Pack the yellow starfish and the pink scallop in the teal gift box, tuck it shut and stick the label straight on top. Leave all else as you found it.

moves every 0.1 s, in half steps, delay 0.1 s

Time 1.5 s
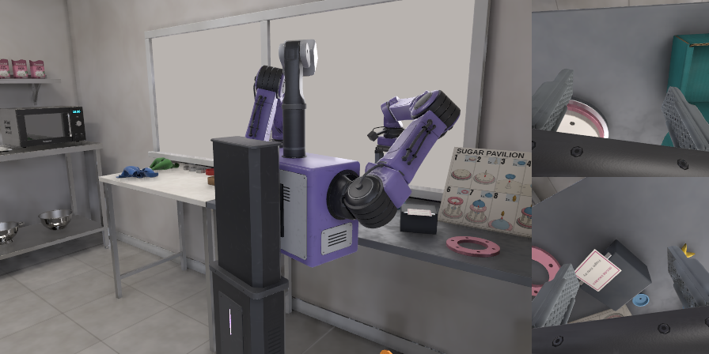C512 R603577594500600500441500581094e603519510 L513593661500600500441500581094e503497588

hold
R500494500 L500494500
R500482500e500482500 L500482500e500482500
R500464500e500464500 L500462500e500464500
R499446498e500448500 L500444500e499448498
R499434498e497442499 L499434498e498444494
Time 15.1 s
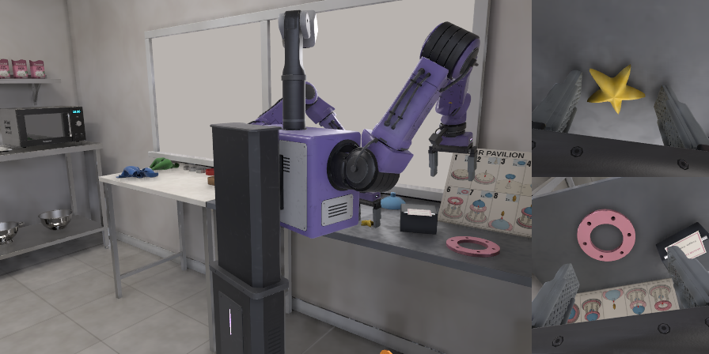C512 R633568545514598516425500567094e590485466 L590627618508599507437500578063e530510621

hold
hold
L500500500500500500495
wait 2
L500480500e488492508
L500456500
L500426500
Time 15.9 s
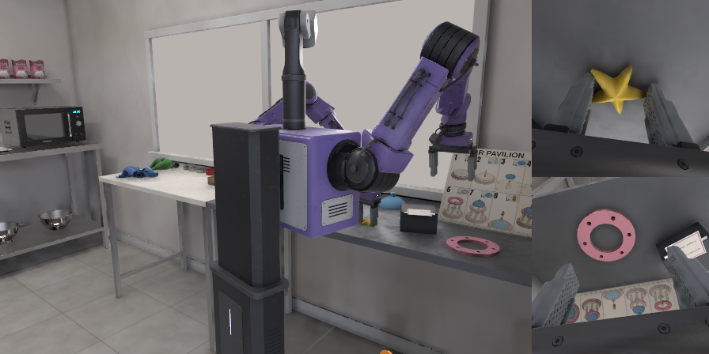C512 R633568545514598516425500567094e590485466 L590626618508599507437500578053e530510622

L497406499
L490398495
L481400493e439452500
L479416492
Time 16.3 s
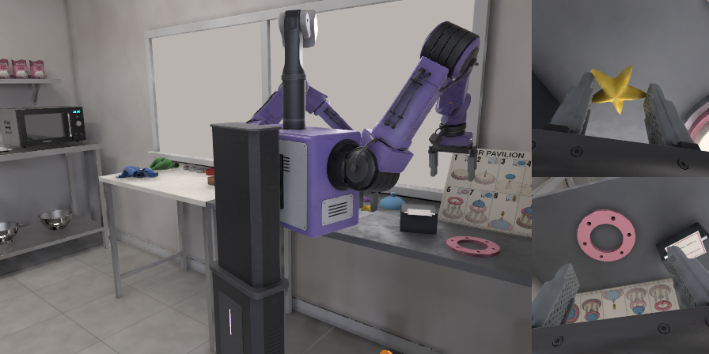C512 R633568545514598516425500567094e590485466 L590611618509599507437500578053e523502622

L481436493
L486462496
hold
hold
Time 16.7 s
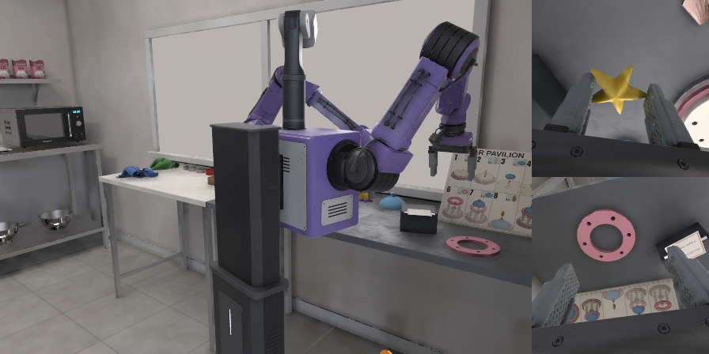C512 R633568545514598516425500567094e590485466 L587600617508599507437500578053e515497621

hold
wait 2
B500500496
B499500488
B499500478
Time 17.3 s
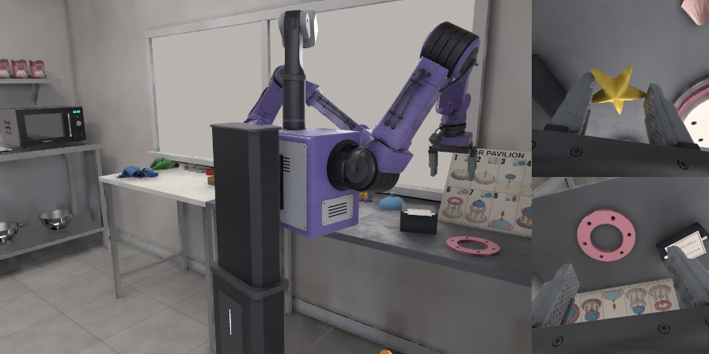C512 R633568545514598516425500567094e590485466 L586600617508599507437500578053e515496621

L501500497 B498500469
L503500497500502500500 B497500461
R501500497500502500500 B497500454
B497500447
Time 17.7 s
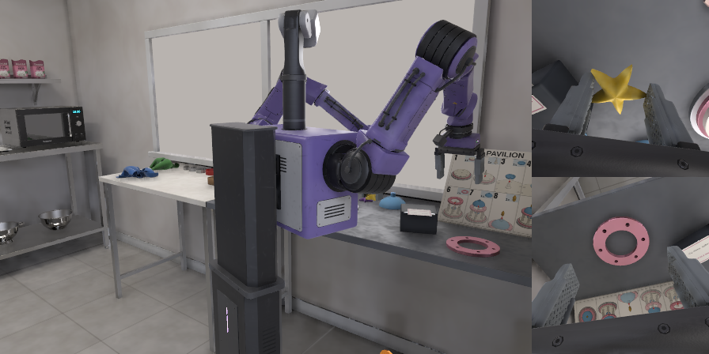C512 R634568534515598514431500573094e584485459 L594600609509599506444500583053e522497620

R499500498 B496500440
R499500498 B495500433
L499498498 B495500427
B495500423
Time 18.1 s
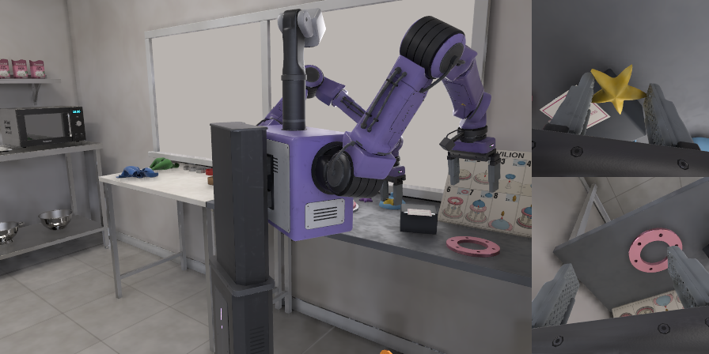C512 R633568512517598511445500584094e572485446 L607600593510599504459500591053e538497615

R499500498 B495500420
B495500417
L500500500 B494500414
B494500413
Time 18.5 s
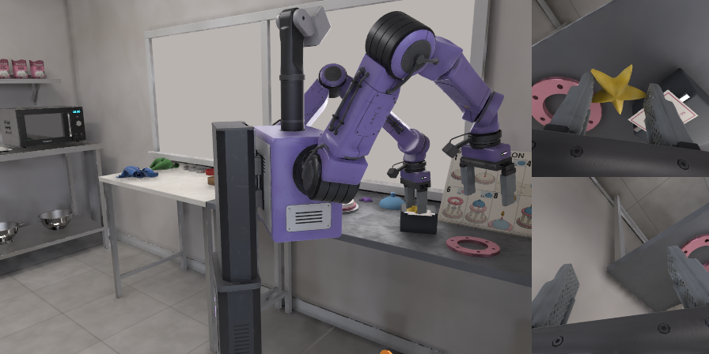C512 R626568482519598507465500594094e551485432 L619600567510599502481500598053e557497604

R497498499 B494500412
B495501413
B494500415
B494500418
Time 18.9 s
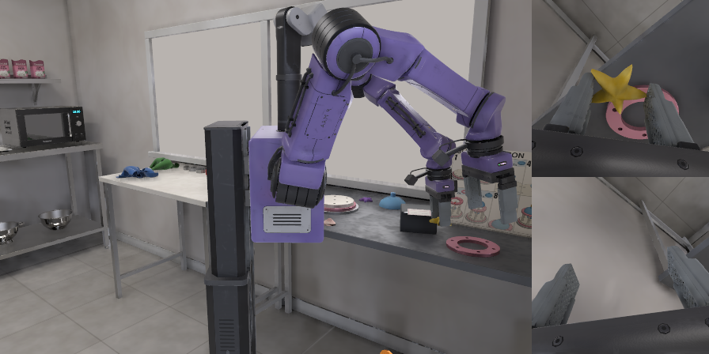C512 R611568452521598502490500599094e526485422 L625600536511599500506500600053e574497588

B495500422
B495500426
B495500431
B496500437
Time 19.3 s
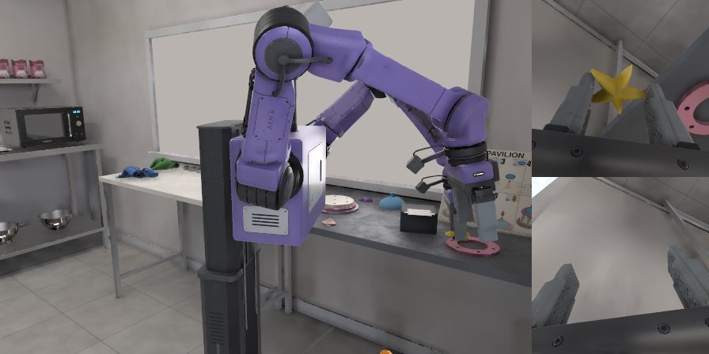C512 R591568429521598498513500599094e501485419 L623600508510599497528500596053e586497570

R501500502 B497500444
B497500452
L501500502 B497500460
B497500468
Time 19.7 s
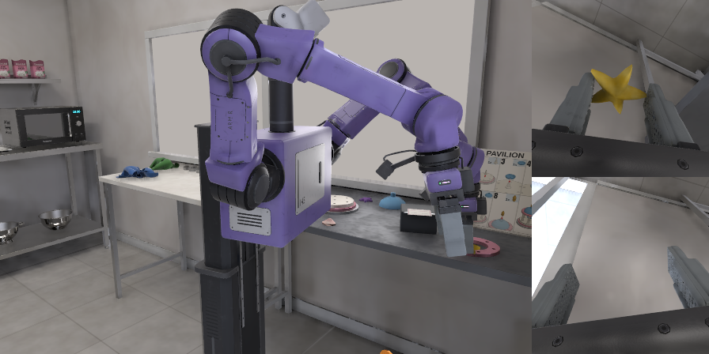C512 R573568415520598494529500596094e484485420 L618600487510599496544500590053e592497555

R501498502 B498500476
L501500504 B499500485
R503500503
B496500500
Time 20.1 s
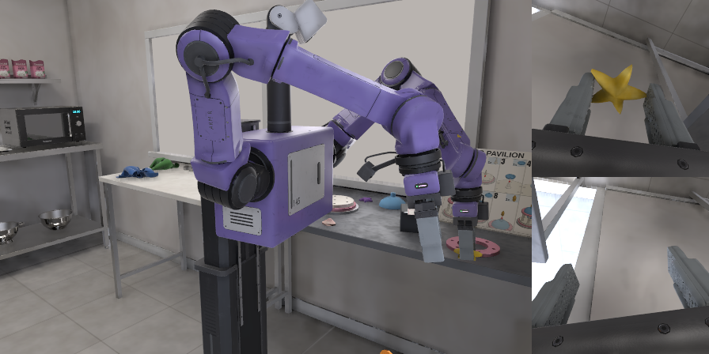C512 R564568410519598493536500593094e476485422 L615600479509599495550500586053e593497548

B490500503
R499498503 B482500504
B475500505
B467500505
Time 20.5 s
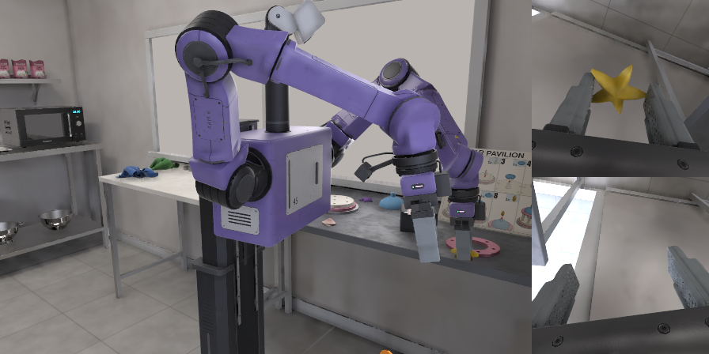C512 R563568413519598493535500593094e473485424 L613601482509599495550500587053e590497551

B461500507
B454500508
B449500510
B443500511
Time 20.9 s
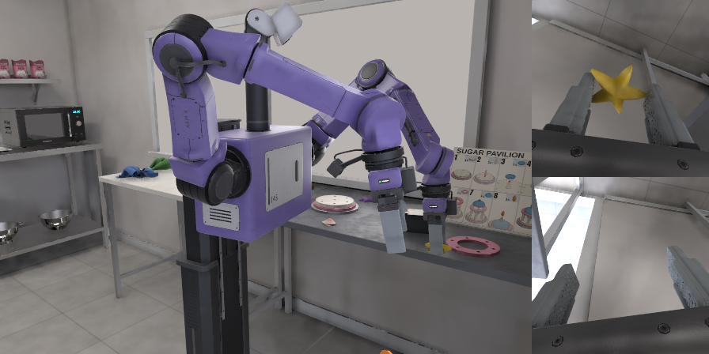C512 R552568422519598493534500594094e462485432 L600600492509599495548500588053e576497561

B439499513
B434499514
B431499514
B428499514
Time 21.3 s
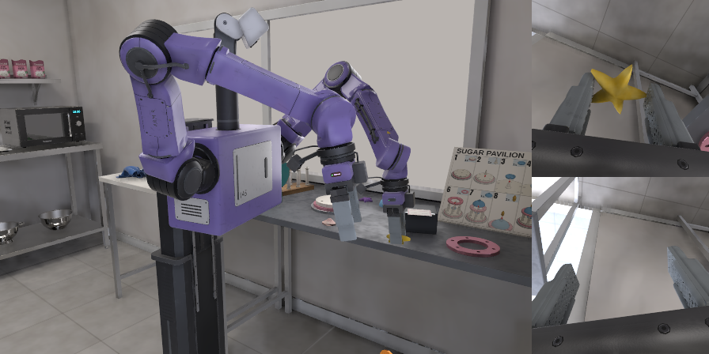C512 R534568438520598494530500595094e444485444 L580600510509599495545500589053e554497577

L498498501 B426499515
B424499515
B424499515
B425499516
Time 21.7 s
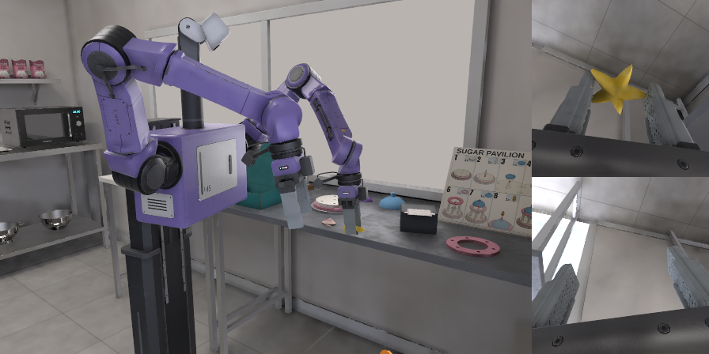C512 R514568453520598495527500596094e421485458 L557600527510599496542500591053e525497596

B426499515
B427499514
B430499514
B433499514
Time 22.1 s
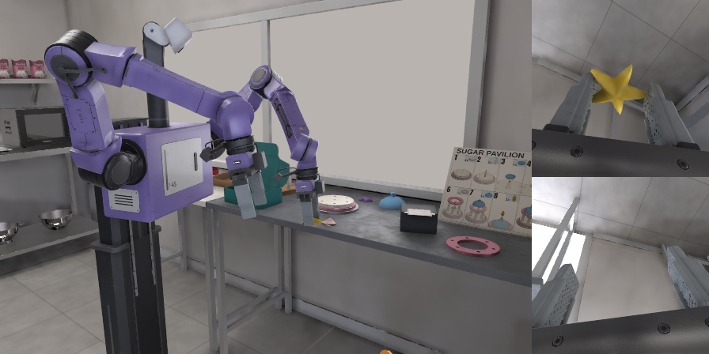C512 R488568473520598496522500598094e398485471 L527600548510599496537500593053e495497613

B437499513
B442499511
B447499510
B453500509
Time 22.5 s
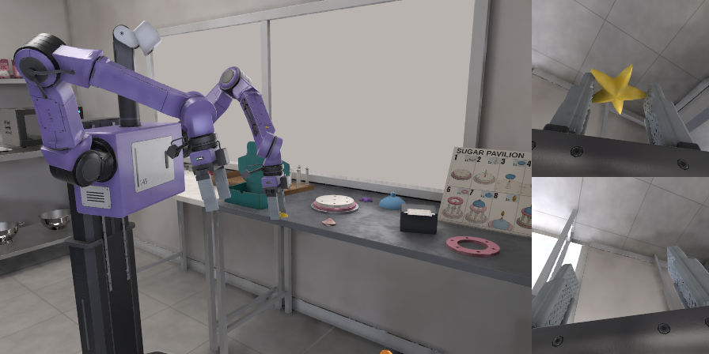C512 R467568487521598496518500598094e377485482 L503600564510599496533500594053e469497627

B459500507
B466500507
B472500507
B480500505
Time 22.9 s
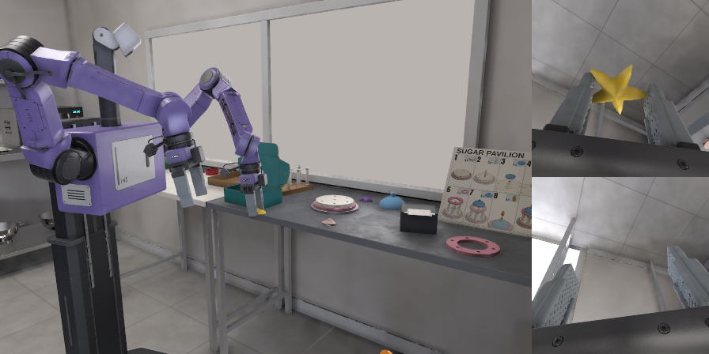C512 R452568495521598497516500599094e363485488 L487600573510599497531500595053e452497636

B487500503
hold
B500500505
B503500512
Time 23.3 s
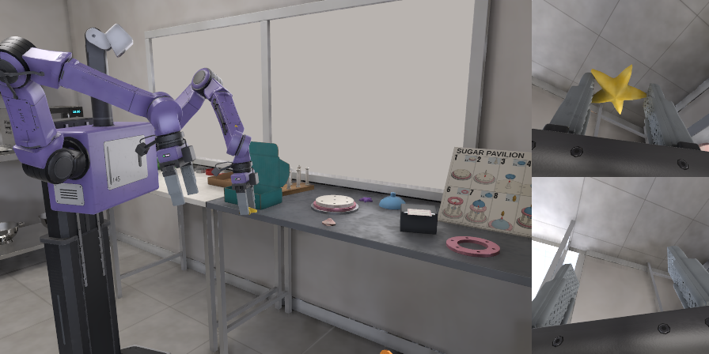C512 R447568498521598497515500599094e358485490 L482600576510599497530500595053e446497639

B505500522
R501500504500498500500 B507500531
R501498504 L499500504500498500500 B509500540
B511500548
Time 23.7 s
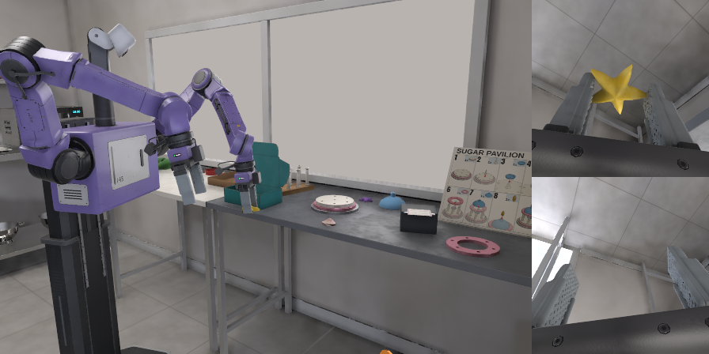C512 R454568502521598498510500600094e365485490 L484600582510599498525500597053e445497643

B512500555
R503500501 B514501561
B515501568
B517501573
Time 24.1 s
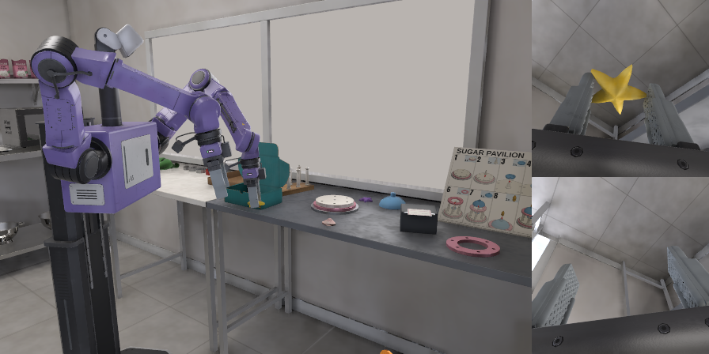C512 R469568514521598501496500600094e385485491 L488600597511599499512500599053e440496654

L501500502 B518501577
R501500502 B519501581
L501500502 B519501585
B519502587
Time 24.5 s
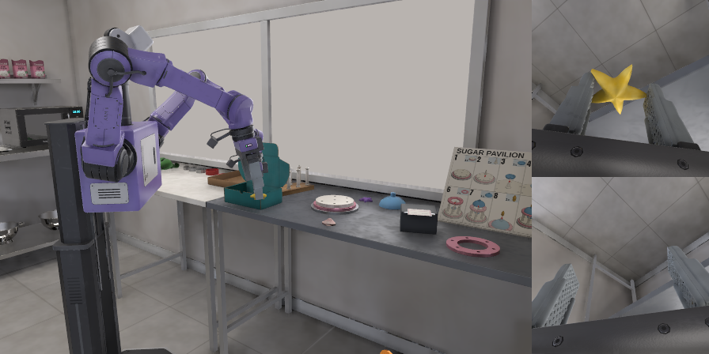C512 R491568542520598506472500596094e413485498 L490600627510599502488500599053e431496669

B519502588
B520502587
B520502586
R500500500 B519502584
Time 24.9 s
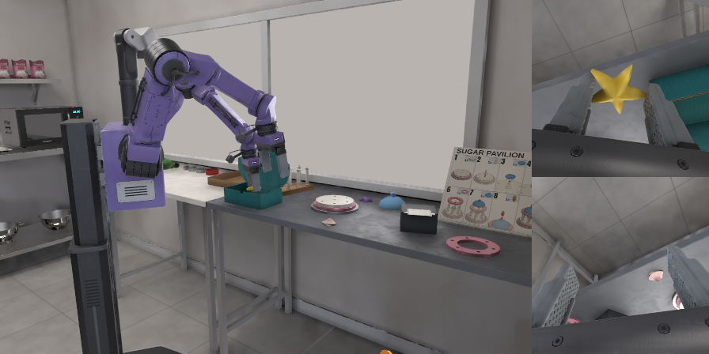C512 R507568575518598511449500586094e442485513 L484600657510599504464500593053e417496683

B518502581
B517502576
B517501571
B515501565
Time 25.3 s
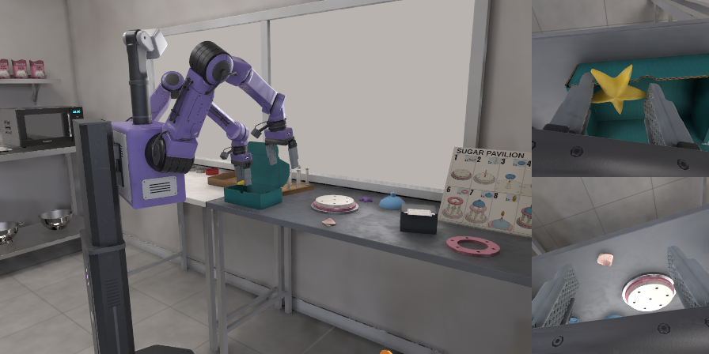C512 R513568609515598514430500572094e465485533 L472600683508599506443500582053e401496693

B514501559
B512501553
R499498496 L499498498 B510501545
B508501537
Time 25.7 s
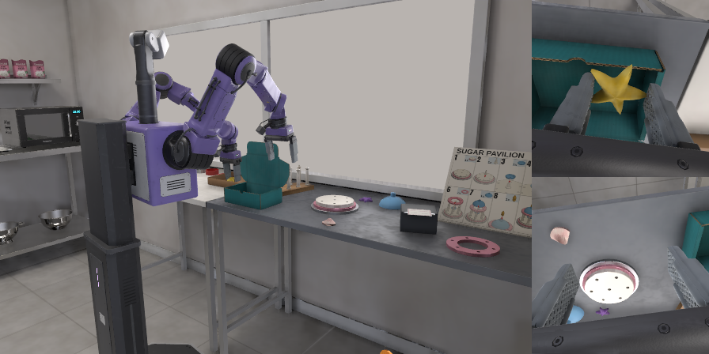C512 R513568634512598517419500559094e479485552 L460600701507599508429500571053e388496698

B506501528
L501498497 B505501519
R501500497 B503501510
R501500497
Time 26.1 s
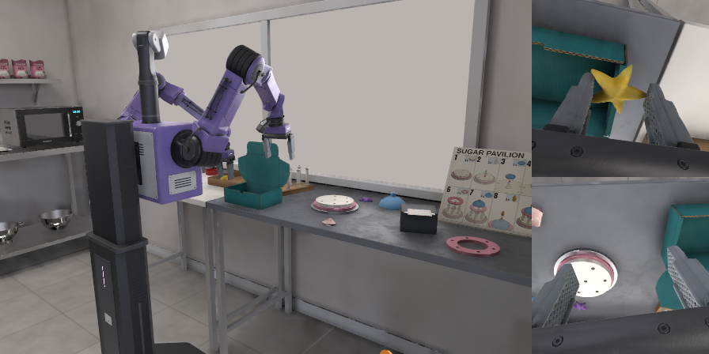C512 R511568647510598518414500551094e484485561 L452600708507599508423500564053e381496699

L501500497
hold
hold
hold
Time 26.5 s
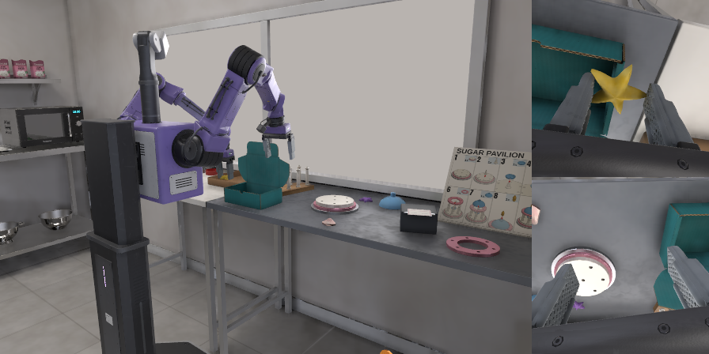C512 R511568647510598518414500551094e485485562 L452600709506599508423500564053e381496699

hold
R517514488498508501478 B500500500
R536532474499520503500
R561556454497534503500
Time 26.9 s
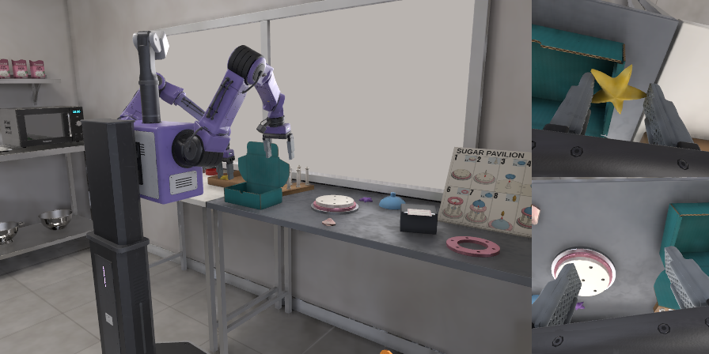C512 R512568647510598518414500551074e485485562 L452600709507599508423500564053e381496699

R580574441497544505500
R594586431495550506500e529516512
R601592426495554506500e539522517
R602594424494556506500e543528522
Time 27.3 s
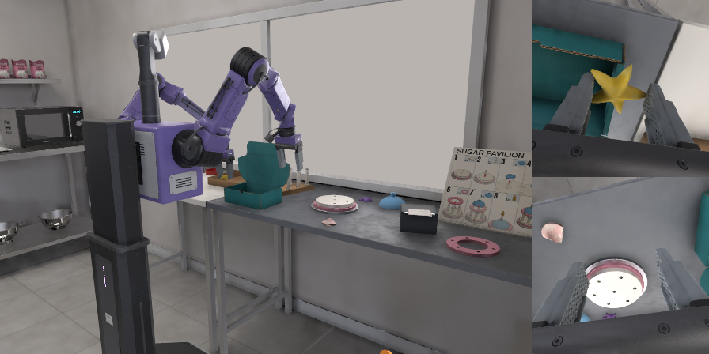C512 R524579639511598514428499569072e487486563 L452600709507599508423500564053e381496699

R601596422494556506500e546532527
R599596427494554506500e549538531
R590596434495552504500e552544532
R570598451496538501500
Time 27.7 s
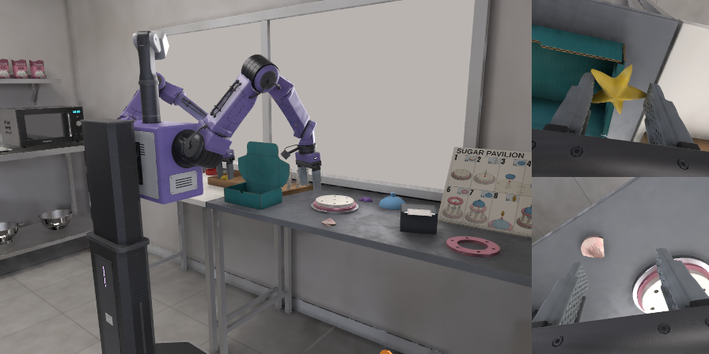C512 R541595627510599507453499588072e495492567 L452600709507599508423500564053e381496699

R547598470498522501500
R526588488
R512572498
R505544503
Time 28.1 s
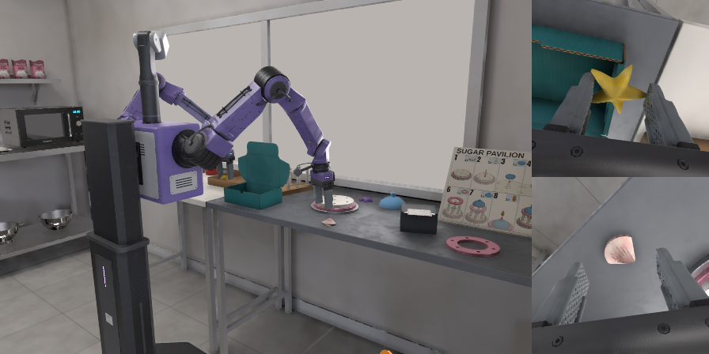C512 R551611620509600503469500595072e503500573 L452600709507599508423500564053e381496699

hold
hold
R500500500
hold
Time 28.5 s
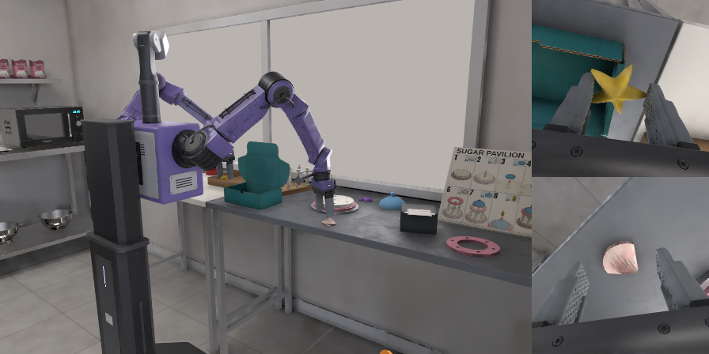C512 R551617620510599503469500595072e506503575 L452600709507599508423500564053e381496699

hold
R508512500500502500500
R515526502500504500500
R521540502
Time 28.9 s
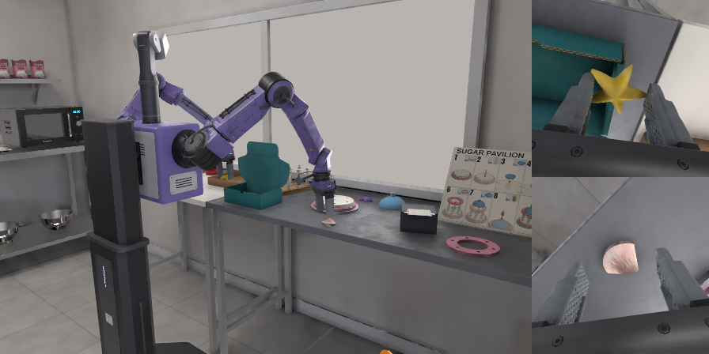C512 R552618620510599503470500595072e506503575 L452600709507599508423500564053e381496699

R521544502500504500500
R519542500
R513536502
R505524503
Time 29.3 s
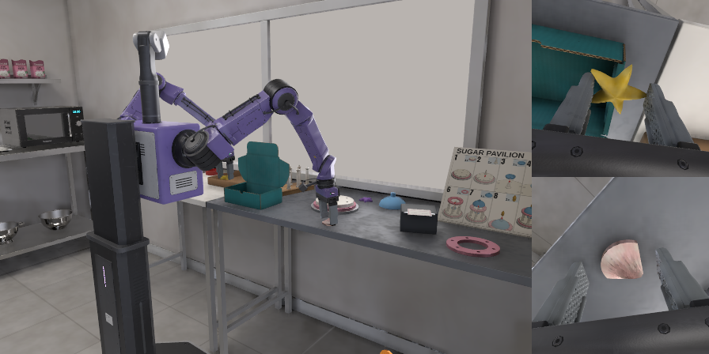C512 R556625621510599503472500596072e509508578 L452600709506599508423500564053e381496699

hold
R500502500
hold
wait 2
R500500500500500500467
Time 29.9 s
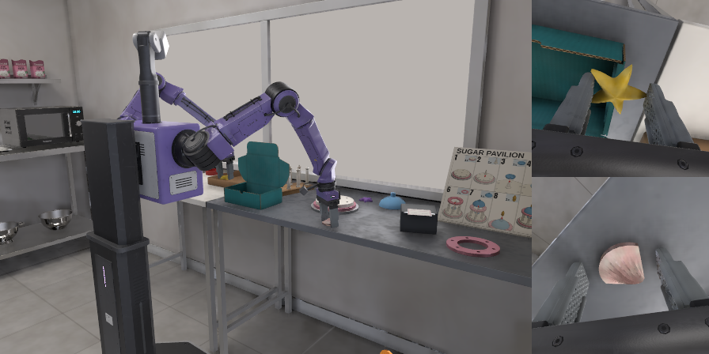C512 R556627621510599503472500596072e510510580 L452600709507599508423500564053e381496699

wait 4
R500500500500500500495
hold
hold
R500474500
R498446501
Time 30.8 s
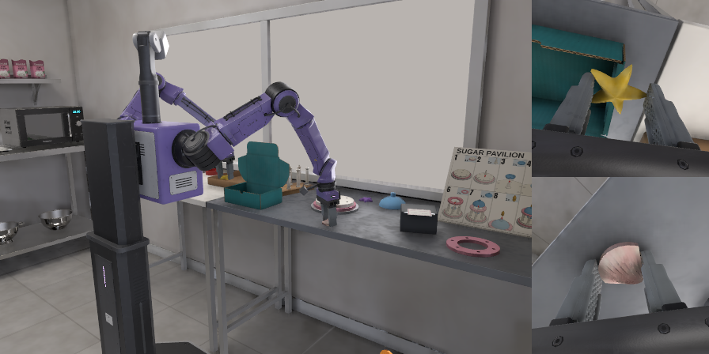C512 R556627621510599503472500596043e510510580 L452600709507599508423500564053e381496699

R495410497e472452465
R488394495e463444457
R483402493e463448457
R482422491
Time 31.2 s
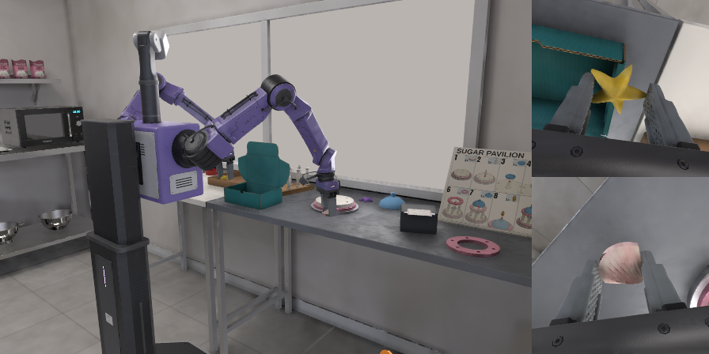C512 R556615621510599503472500596043e506504575 L452600709506599508423500564053e381496699

R487454492
hold
R497494499
hold
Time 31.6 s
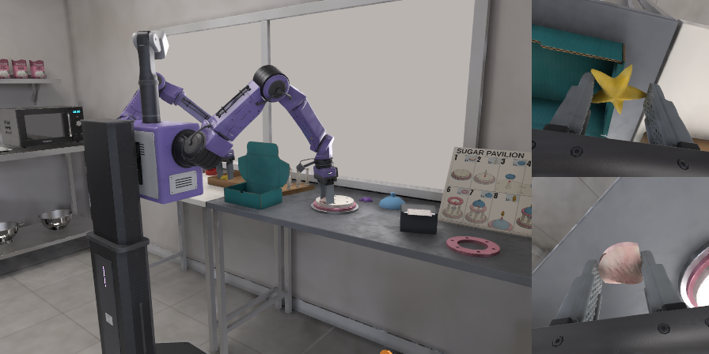C512 R553605619510599503472500596043e502498570 L452600709507599508423500564053e381496699

hold
R494496506500502500500 L510500499500522500500
R485492511500506500500 L520500498500544500500
R477488520500508500500 L529502499500564500500
R470484524500510500500 L534502500500572500500
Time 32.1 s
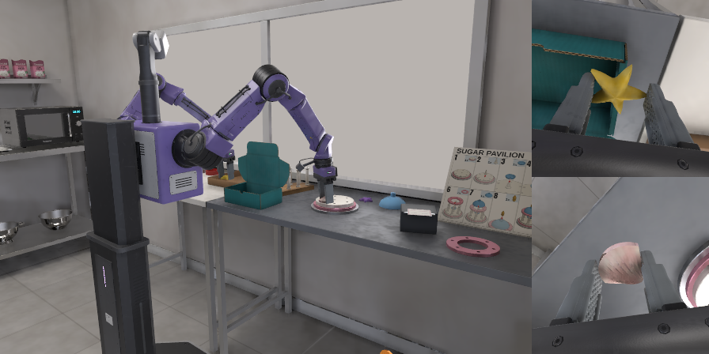C512 R553605620510599503472500596043e502497571 L453600708507599508427500568053e381498700

R461480529500512500500 L534502500500576500500e500544540
R456476533500516500500 L535500499499576498500e502548539
R449474537500518500500 L535502497499576498500e505548536
R446474540500520500500 L535502497500576500500e509546529
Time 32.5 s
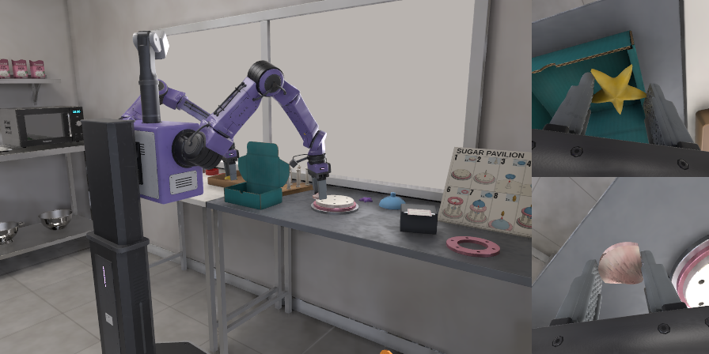C512 R546602624510599502479500598043e497494575 L459601708509599504466500594053e381504706

R442472543500520500500 L533502498500578500500
R442472543500520500500 L533504498500578500500
R442472543501520502500 L531506499500578500500
R442470543501520502500 L529508499499576498500
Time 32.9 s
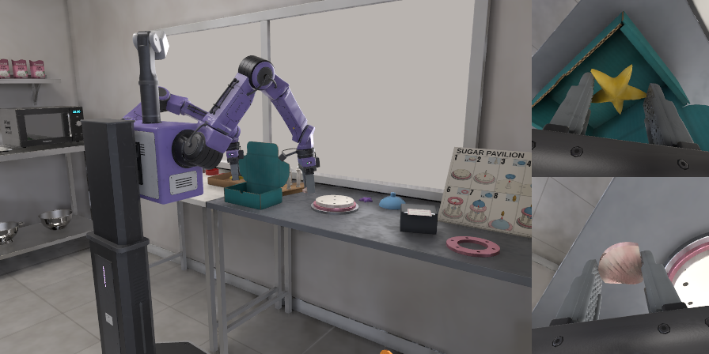C512 R537597631511599501491500600043e490489580 L465601708510599499510500599053e383512711

R442472543501520502500 L525510499499576498500
R442472543500520500500e460482525 L523516499499574498500e517548515
R442472543500520500500 L523538501502556499500e524550511
R444472543500520500500 L526562504502532499500
